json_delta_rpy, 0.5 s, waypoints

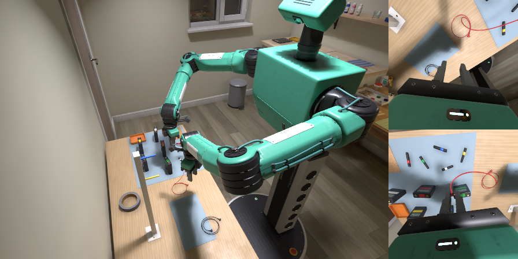R 508 -297 944, 0 1 -100, -11 99 1, 12. L 484 -47 949, 0 1 -100, -77 -64 -1, 34. Camera 707 601 1734, -27 -75 -60, -94 35 -1

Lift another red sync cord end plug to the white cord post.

{"right": {"position": {"x": 0.2, "y": -2.6, "z": -0.1}, "rotation": {"roll": -0.4, "pitch": 0.2, "yaw": -1.6}, "grip": 0.00}, "left": {"position": {"x": 1.3, "y": -75.7, "z": -77.9}, "rotation": {"roll": -0.2, "pitch": -0.2, "yaw": 0.0}}}
